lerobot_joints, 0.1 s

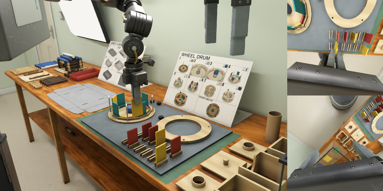R joints 124 32 -123 99 -72 26 153, 540 -286 471, 0 0 -100, 0 100 0, 110. L joints 80 27 -112 115 -69 -19 20, 403 184 187, 0 0 -100, 40 -92 0, 5. Torso joints 904. Base. Camera 358 -732 552, 7 93 -35, 99 -10 -6
{"right_j1.pos": 123.9, "right_j2.pos": 32.1, "right_j3.pos": -123.2, "right_j4.pos": 99.4, "right_j5.pos": -71.8, "right_j6.pos": 25.6, "right_j7.pos": 153.1, "right_grip.pos": 100, "left_j1.pos": 79.7, "left_j2.pos": 26.7, "left_j3.pos": -111.7, "left_j4.pos": 114.9, "left_j5.pos": -69.3, "left_j6.pos": -19.1, "left_j7.pos": 20.0, "left_grip.pos": 4, "t1.pos": 903.8, "forward.pos": 0.0, "left.pos": 0.0, "turn_left.pos": 0.0}

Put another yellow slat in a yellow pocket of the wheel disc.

{"right_j1.pos": 123.9, "right_j2.pos": 32.3, "right_j3.pos": -123.2, "right_j4.pos": 99.5, "right_j5.pos": -71.8, "right_j6.pos": 25.6, "right_j7.pos": 153.0, "right_grip.pos": 100, "left_j1.pos": 80.7, "left_j2.pos": 35.4, "left_j3.pos": -113.5, "left_j4.pos": 115.7, "left_j5.pos": -66.6, "left_j6.pos": -19.0, "left_j7.pos": 3.2, "left_grip.pos": 0, "t1.pos": 903.9, "forward.pos": 0.1, "left.pos": 0.0, "turn_left.pos": 0.0}
